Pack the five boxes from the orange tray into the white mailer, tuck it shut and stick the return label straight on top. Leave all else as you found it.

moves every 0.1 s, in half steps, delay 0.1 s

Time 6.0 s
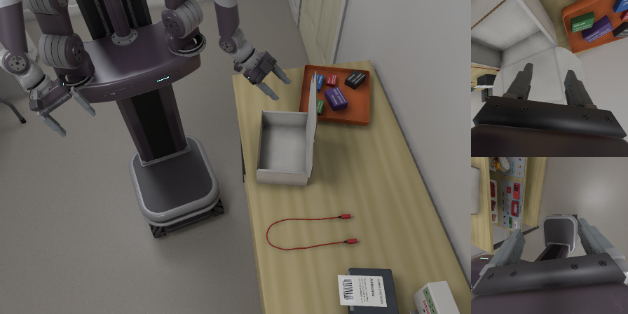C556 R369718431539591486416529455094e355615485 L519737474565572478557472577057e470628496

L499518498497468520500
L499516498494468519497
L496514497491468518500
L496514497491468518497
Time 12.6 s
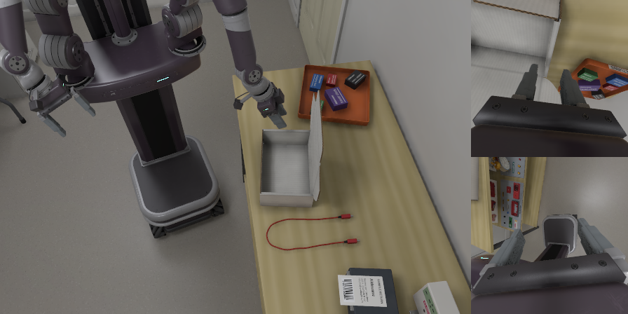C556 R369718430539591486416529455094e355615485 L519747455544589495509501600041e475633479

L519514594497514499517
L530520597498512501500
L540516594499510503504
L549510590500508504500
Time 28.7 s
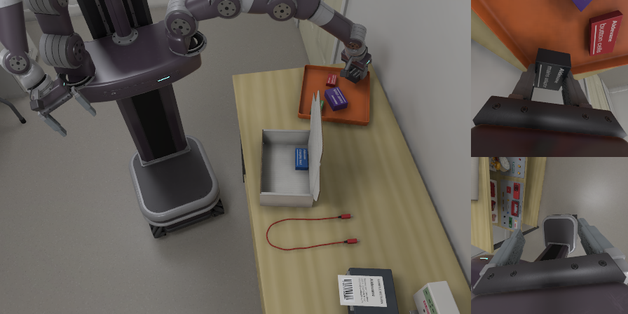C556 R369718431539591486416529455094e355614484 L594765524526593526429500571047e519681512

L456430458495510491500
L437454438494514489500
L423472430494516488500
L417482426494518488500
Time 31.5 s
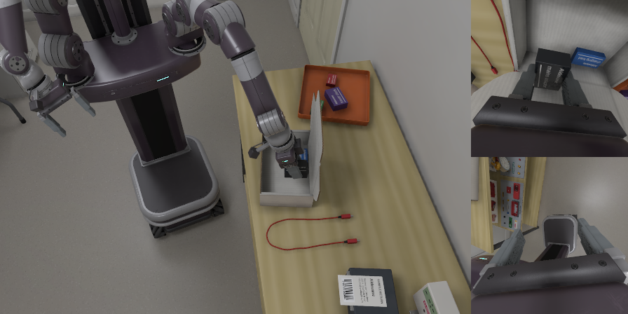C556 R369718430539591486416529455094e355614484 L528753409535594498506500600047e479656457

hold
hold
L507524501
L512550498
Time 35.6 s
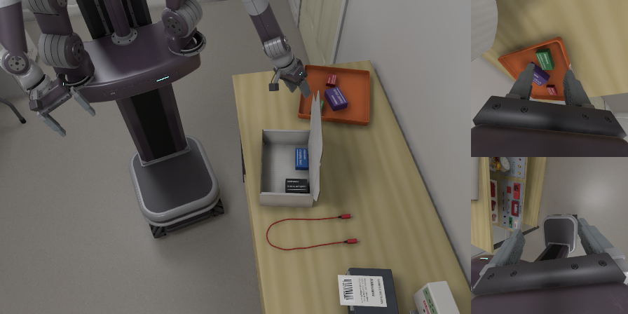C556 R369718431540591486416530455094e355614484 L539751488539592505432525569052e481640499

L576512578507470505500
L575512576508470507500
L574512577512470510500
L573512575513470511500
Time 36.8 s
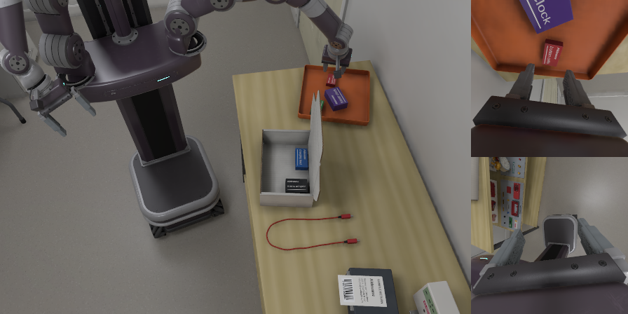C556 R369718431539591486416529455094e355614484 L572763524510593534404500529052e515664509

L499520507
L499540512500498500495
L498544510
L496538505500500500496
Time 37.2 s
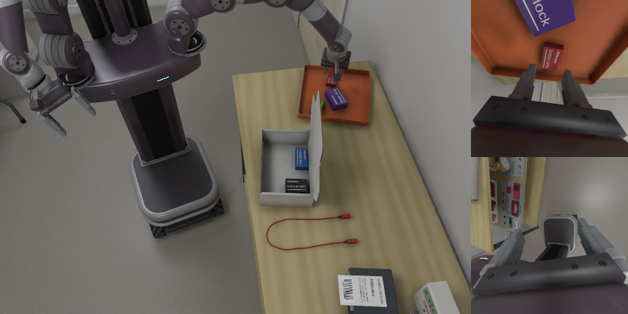C556 R369718431539591486416529455094e355614484 L572769526509593534404499528047e516669510

L496534500
L497530499
L500516500
L500504500
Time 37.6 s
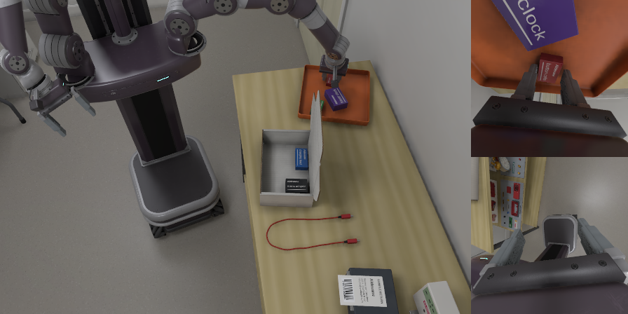C556 R369718431539591486416529455094e355614484 L572776526509593534404499528043e518673510

hold
L496498500500500500495
hold
L498498501500500500495
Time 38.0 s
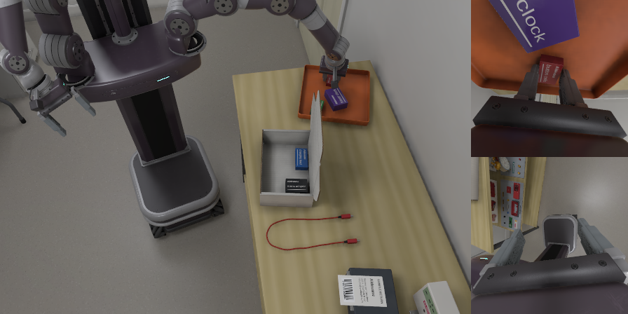C556 R369718431539591486416529455094e355614484 L572776526510593534404499528038e518674510

hold
L500496500499500498495
hold
L497498499
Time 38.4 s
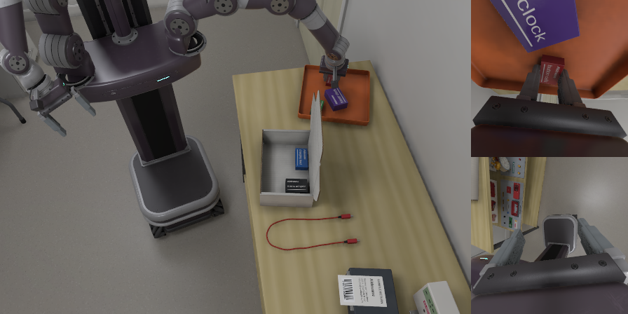C556 R369718431539591486416529455094e355614484 L572776526510594534404500528033e518674510

hold
hold
hold
L498460501
L497422499
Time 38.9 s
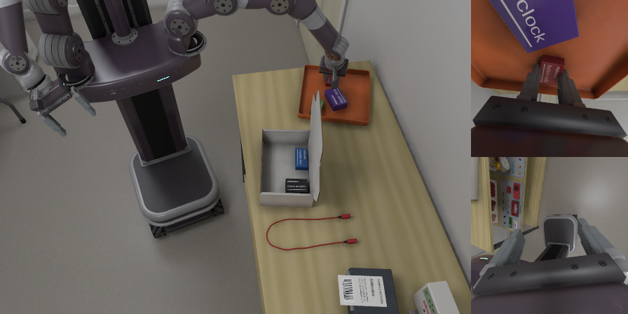C556 R369718431539591486416529455094e355614484 L572776526510593534404500528033e518674510

L494406492502502499500
L485410481501506497500
L473424457501512493500
L459444438499518489500
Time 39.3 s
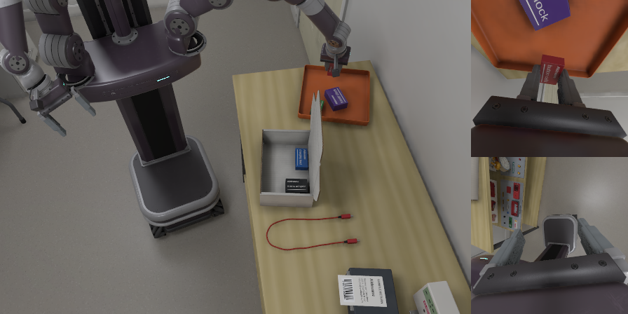C556 R369718431539591486416529455094e355614484 L571759524513593534405502531033e512659509

L442460431498522488500
L428472431495524487500
L415482445493526490500
L404490462492526493500e433452496
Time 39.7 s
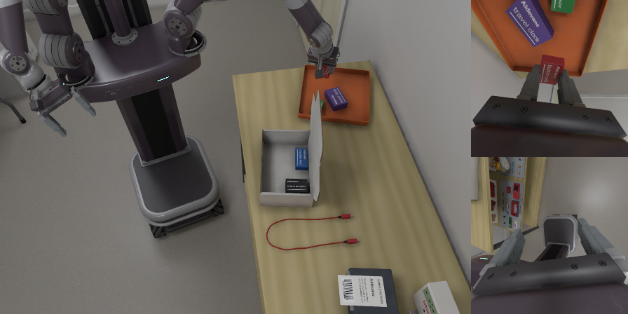C556 R369718431539591486416529455094e355614484 L560750510527591530412512545033e500645503

L398494476493526495500e434458503
Re501500502 L394496483494524497500e424472510
L392498486496524500500
L393500485498524501500
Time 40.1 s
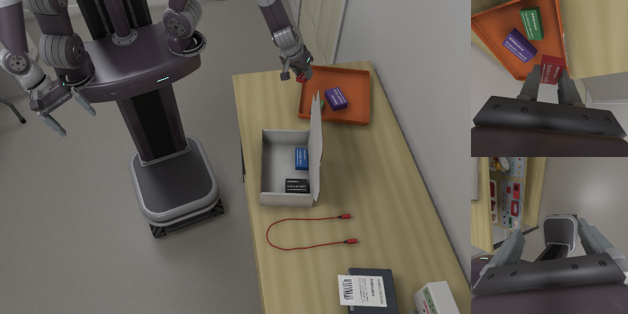C556 R369718431539591486416529455094e355615484 L539748503537591519423519561033e484636503

L395502476498526501500
L402502463498528501500e425492507
L417504439496530502500e452490494
L437506418495532503500e477494478
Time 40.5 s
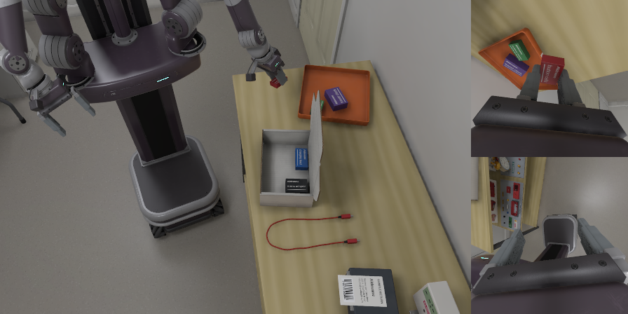C556 R369718431539591486416529455094e355615485 L517748498541591510436521574033e465635505

L465506401496530505500e498498465
L486506390496528505500e510506454
L497508389496528505500e517510446
Re501502502 L502506391495526503500
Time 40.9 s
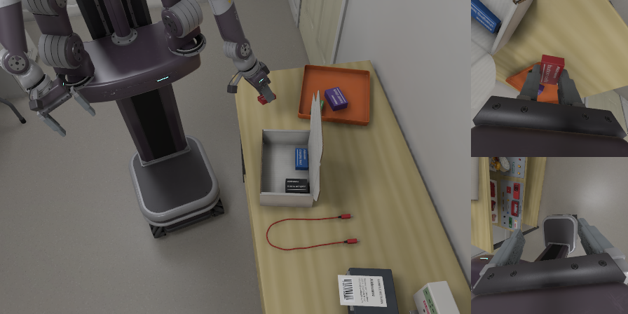C556 R369718431539591486416529455094e355614484 L509749478540591499453521586033e463634497

L504504390497526504500
L502504391502526504500
L503506393504526503500
L504506390505526502500
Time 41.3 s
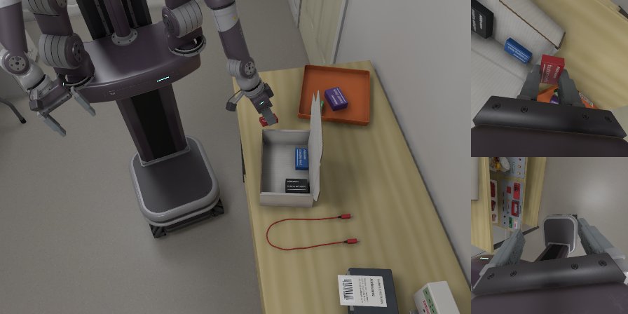C556 R369718431539591486416529455094e355614484 L510751455537593492470520593033e469636483

L506504393509526500500
L506504393512526498500
L505504396512524498500
L503504397514524497500
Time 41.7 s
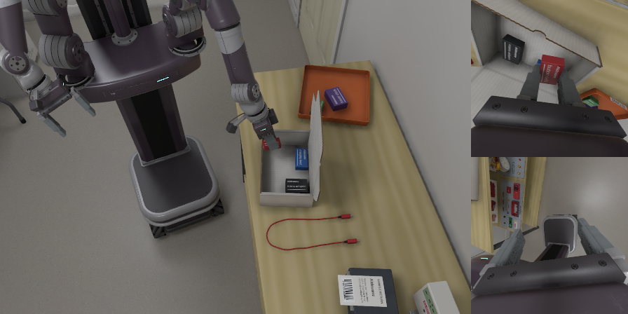C556 R369718430539591486416529455094e355614484 L511752432535593492488513598033e472640467

L503504397514524497500
L503504406513520495500
L501502441508514498500
L501500479502506499500
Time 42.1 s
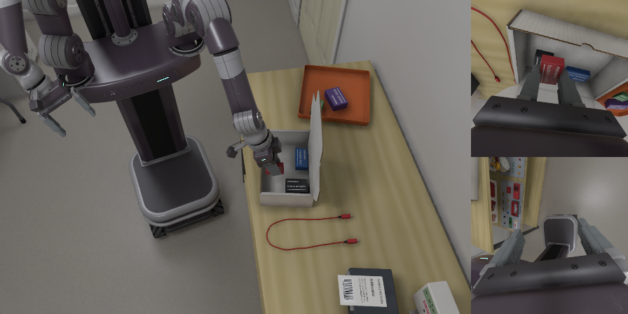C556 R369718430539591486416529455094e355614484 L513753410535594498504501600033e471651455

hold
hold
hold
hold
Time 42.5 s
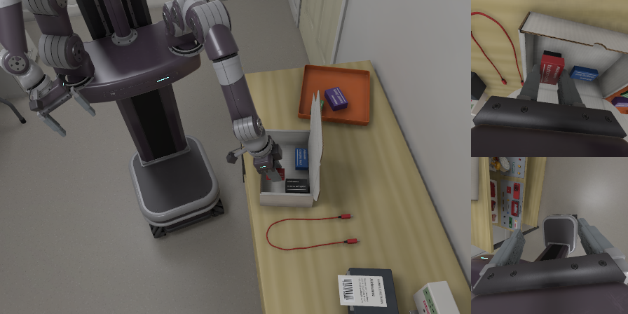C556 R369718431539591486416529455094e355614484 L513753407536593497507500600033e471653454

hold
hold
hold
L501524502
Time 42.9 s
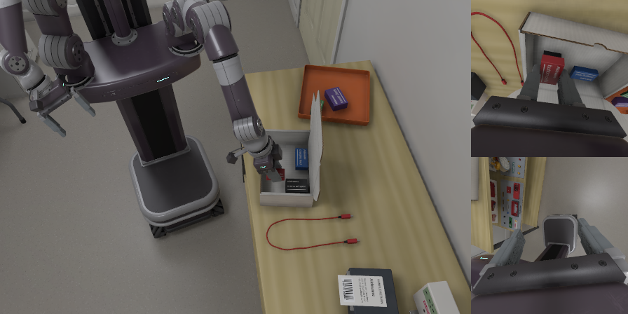C556 R369718430539591486416529455094e355614484 L513754407536593498507500600033e471653454

L502552504
L501564502
L499564503
L499560503
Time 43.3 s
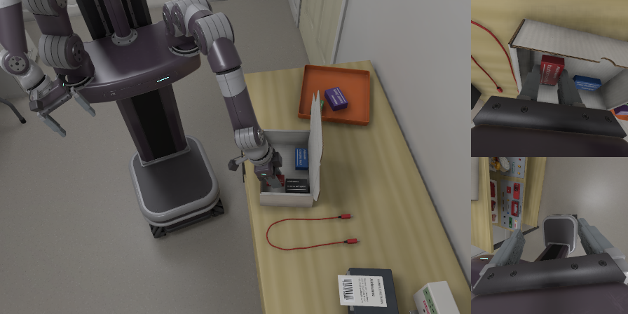C556 R369718430539591486416529455094e355614484 L513765407535593498506500600033e473659451

L497552504
L498538501
L499528503
L498514501
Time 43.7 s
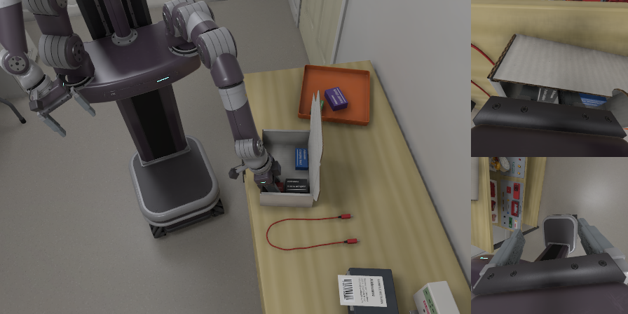C556 R369718430539591486416529455094e355614484 L513775407536593498506500600033e474668448

hold
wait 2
L500498500
hold
hold
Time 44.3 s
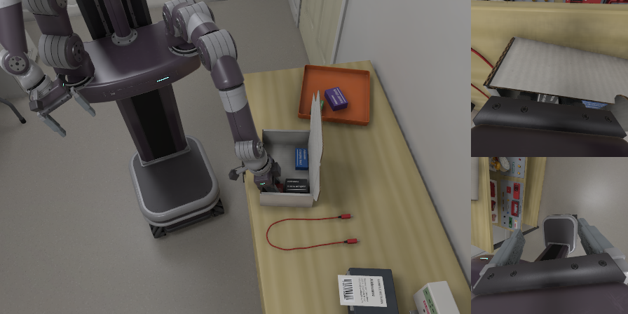C556 R369718430539591486416529455094e355614484 L513776407536593498507500600033e474669448

L499498503
L499498503500500500510
L499498503500500500508
hold
hold
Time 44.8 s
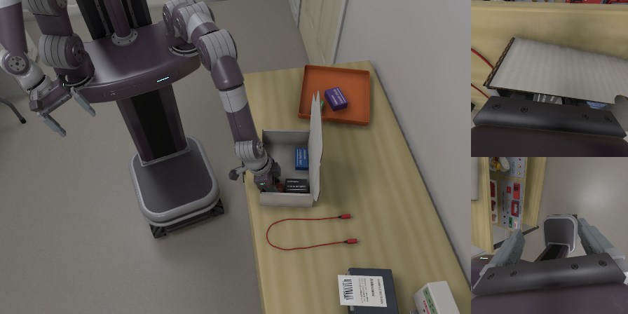C556 R369718430539591486416529455094e355614484 L513776407536593498507500600041e474669448

L500484500
L500450500
L499422503
L499410503
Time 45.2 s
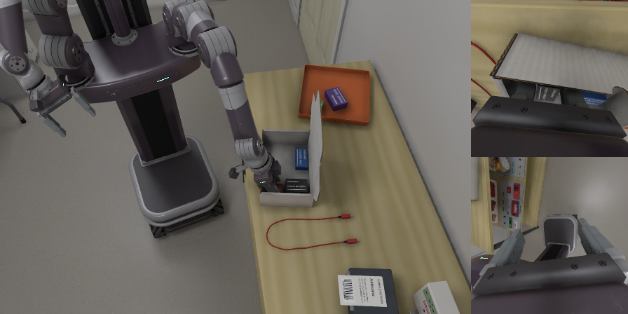C556 R369718430539591486416529455094e355614484 L513770407536593497507500600041e473662450

L499410507500502500500
L499414516501506502500
L502428526502512504500
L502460535502518504500
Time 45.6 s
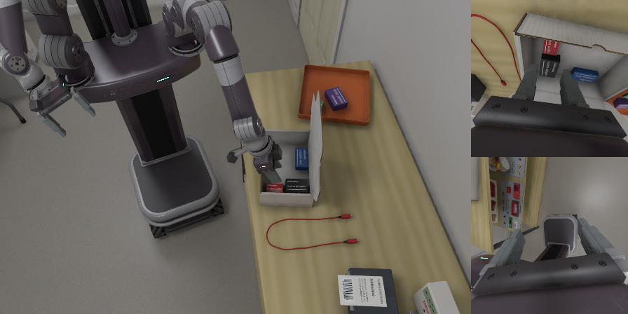C556 R369718430539591486416529455094e355614484 L513753409535593496509501600041e471651455

L501486540500520504503
L501498540501518506500
L501498540503518505500
L499498541500520504500
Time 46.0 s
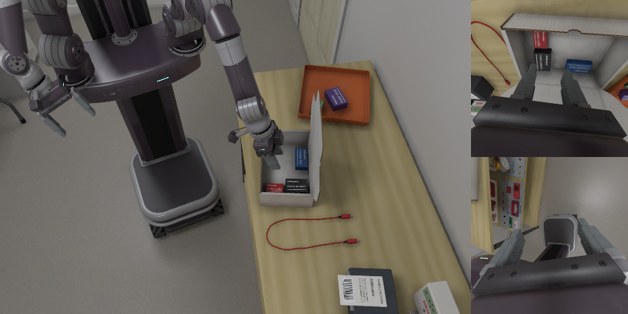C556 R369718430539591486416529455094e355614484 L513748417530595492524501597044e473642463

L499498541500520504500
L501498540500520504500
L501500540500520504500
L501500540498520505503
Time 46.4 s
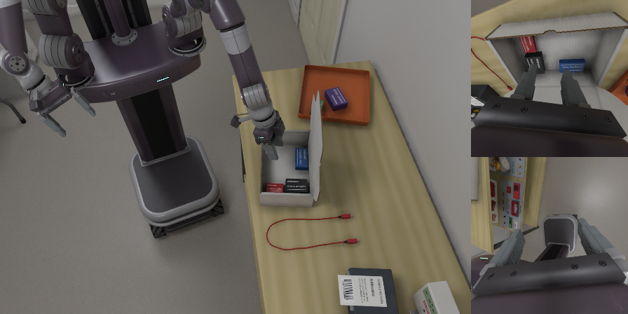C556 R369718430539591486416529455094e355614484 L513748425526596487537502593044e474639467

L501498540498520505500
L501498540500518504500
L498500544500520504500
L498500553497526504500
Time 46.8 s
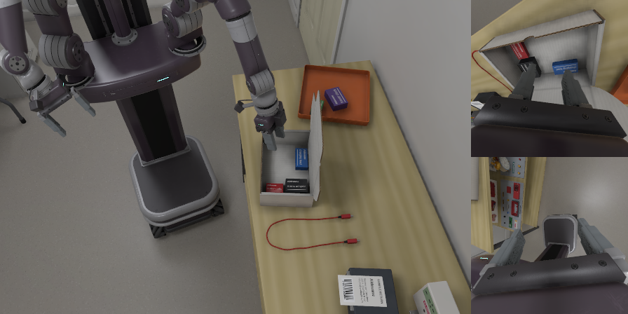C556 R369718430539591486416529455094e355614484 L513748433520596483551505586047e477636473

L501498563495528503503
L503498571494530501500
L504496572492532497500
L505498574492532493500
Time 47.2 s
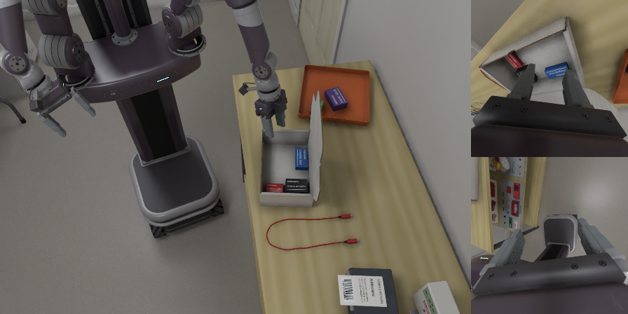C556 R369718430539591486416529455094e355614484 L513749446514596476566509574050e480633483

L507502575494530488503
L514504574498530483500
L521504570504530482500
L522506556506528486500
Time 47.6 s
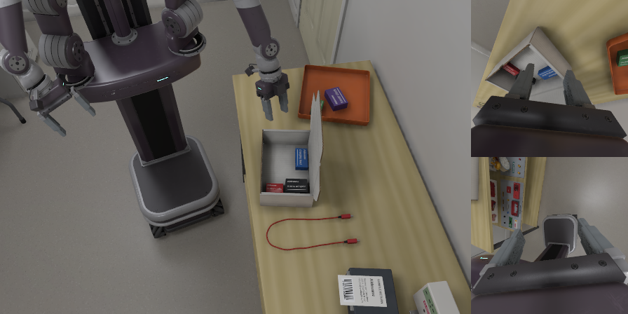C556 R369718431539591486416529455094e355614484 L516749463516593467584505554053e474637501

L520506539506524490500
L518506531507520492500
L519506528507518492500
L523504527507518492500
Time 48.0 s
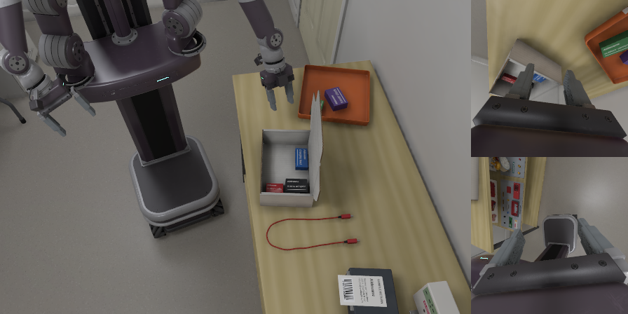C556 R369718431539591486416529455094e355614484 L521750472518593467592496539053e475639505

L524504524505518493500
L525506523504520495500
L525506523504520495500
L529504521504520495500
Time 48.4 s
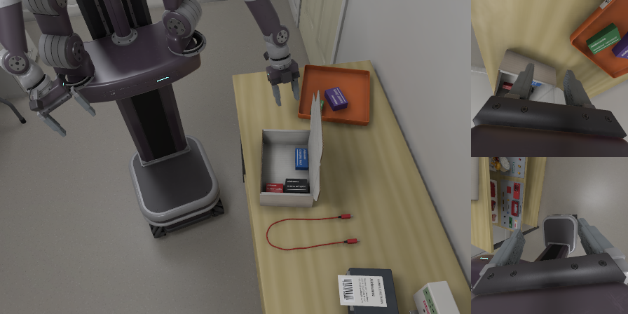C556 R369718431539591486416529455094e355614484 L526751477517593468597491525053e478642507

L530506518505518497500
L533506517505518497500
L533506517504520498500
L532506517504520500500
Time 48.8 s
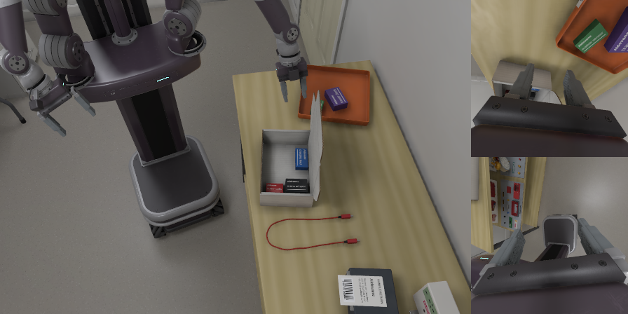C556 R369718431539591486416529455094e355614484 L532752481514594469599489512053e483644508

L533506517503518501500
L532506515501518502500
L532506515502520504500
L541508519501524506500
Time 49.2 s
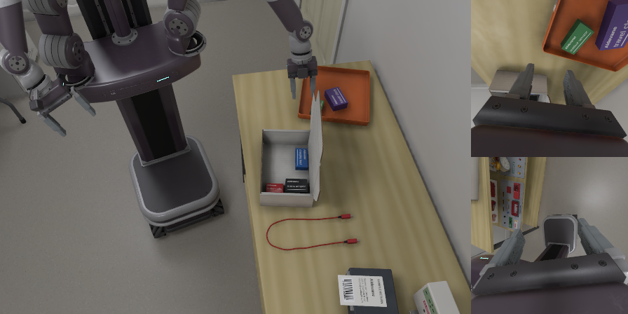C556 R369718431539591486416529455094e355614484 L540754484508594468599490497053e490648509

L554512526500530509500
L557526527497532511500
L551542525495528512500
L531536516496518509500
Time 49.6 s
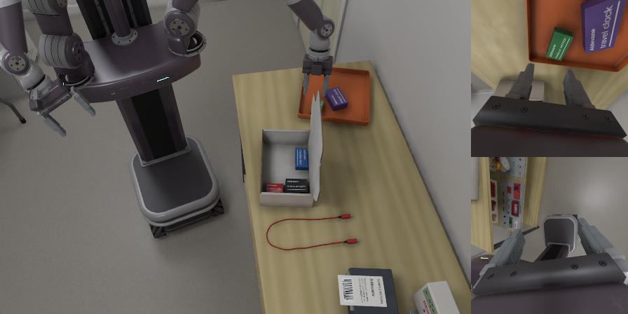C556 R369718431540591486416530455094e355614484 L551757489495594467597497475053e503658512

L509514504
hold
L496496500
hold
